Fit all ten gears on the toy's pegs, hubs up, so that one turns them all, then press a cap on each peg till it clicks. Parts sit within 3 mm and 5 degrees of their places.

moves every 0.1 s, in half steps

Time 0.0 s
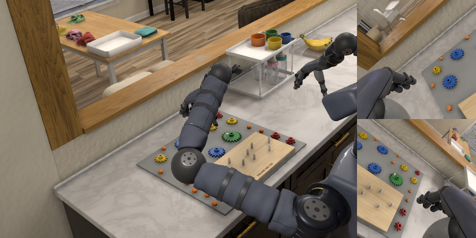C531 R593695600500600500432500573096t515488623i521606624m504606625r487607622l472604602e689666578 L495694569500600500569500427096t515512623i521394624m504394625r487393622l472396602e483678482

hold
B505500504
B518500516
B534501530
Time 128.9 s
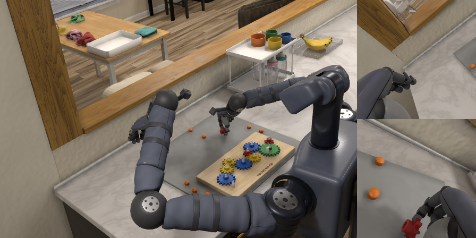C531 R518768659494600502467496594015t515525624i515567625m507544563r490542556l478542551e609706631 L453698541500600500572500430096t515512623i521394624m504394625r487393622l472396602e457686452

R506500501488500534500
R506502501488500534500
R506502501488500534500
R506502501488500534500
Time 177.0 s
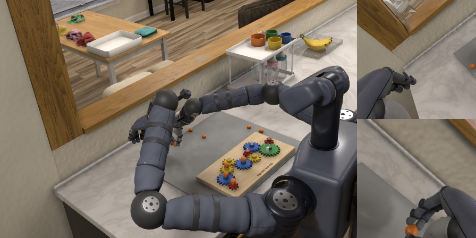C531 R467762632499600501424499565011t515532624i525558626m506558625r490541557l478541552e564705620 L453698541500600500572500430096t515512623i521394624m504394625r487393622l472396602e457686452

R599486442
R599486442
R601486442r500501499
R601486442e575482520
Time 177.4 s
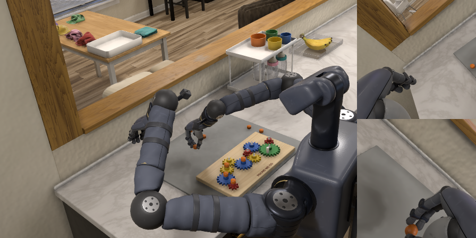C531 R488758620499600501424499565011t515532624i525558626m506558625r490542556l478542551e583702628 L453698541500600500572500430096t515512623i521394624m504394625r487393622l472396602e457686452

R599486442
R599486442
R595486445
R584490452
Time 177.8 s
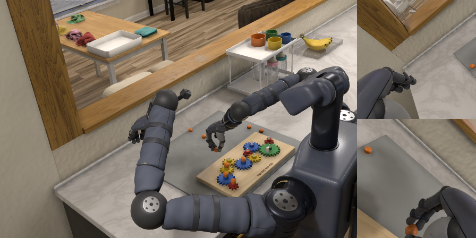C531 R509755608499600501424499565011t515532624i525558626m506558625r490543556l478542551e598700631 L453698541500600500572500430096t515512623i521394624m504394625r487393622l472396602e457686453

R567492461
R547494474
R528496484
R513498492
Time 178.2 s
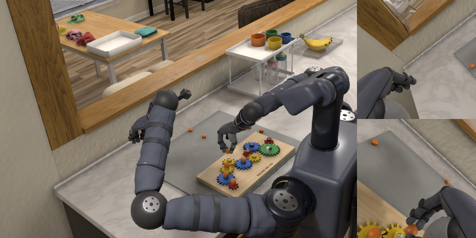C531 R518754603499600500424499565011t515532624i525558626m506558625r490543556l478542551e605700631 L453698541500600500572500430096t515512623i521394624m504394625r487393622l472396602e457687453

hold
hold
R500500500
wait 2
R500508498
R501518496
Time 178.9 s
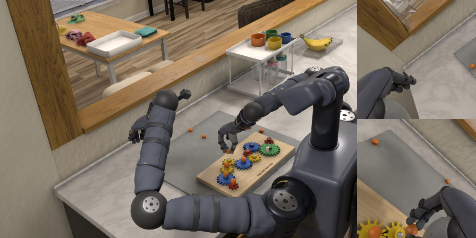C531 R518755603500600500424500565011t515532624i525558626m506558625r490543556l478542551e605700631 L453698541500600500572500430096t515512623i521394624m504394625r487393622l472396602e457686453

R501524496
R499524496
R500520498
R500514500
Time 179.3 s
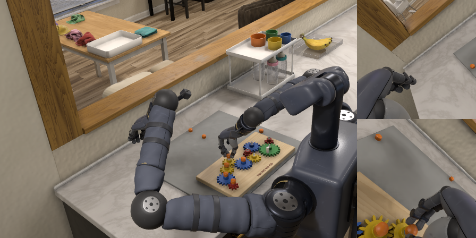C531 R518760602500600500424500565011t515532624i525558626m506558625r490543556l478542551e604702631 L453698541500600500572500430096t515512623i521394624m504394625r487393622l472396602e457686453

R500510500
R500510500
hold
hold
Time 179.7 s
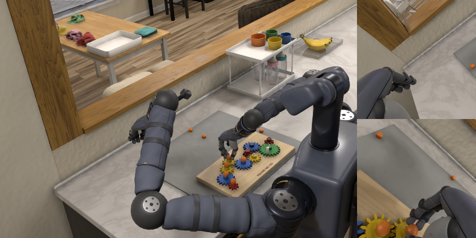C531 R518761602500600500424500565011t515532624i525558626m506558625r490543556l478542551e604703631 L453698541500600500572500430096t515512623i521394624m504394625r487393622l472396602e457686453

hold
R500502500t501506499i499496499m500498500
R500500500t500501500i500501500m500499500
Rt500499500i500502500m500502500
Rt500498500i500503500m500503500
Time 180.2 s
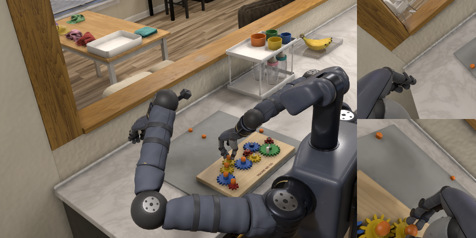C531 R518761602500600500424500565014t515530625i525559626m506559625r490543556l478542551e604703631 L453698541500600500572500430096t515512623i521394624m504394625r487393622l472396602e457687453

Rt500497500i500504500m500504500
R500500500t500493500i500510500m500508500r500499502l500499501
Rt500492500i499511500m500510500r500497503l500500503
R500498500t500495500r500498506l500499504
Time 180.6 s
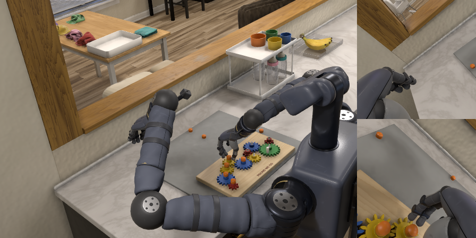C531 R518761602500600500424500565029t515524625i524568626m506568625r490541558l478541552e604703631 L453698541500600500572500430096t515512623i521394624m504394625r487393622l472396602e457687453

R500488500i499503499r500499504
R498476500r500500503l501498504
R486466500r500500502
R467462498r500500502l501499503e469478498
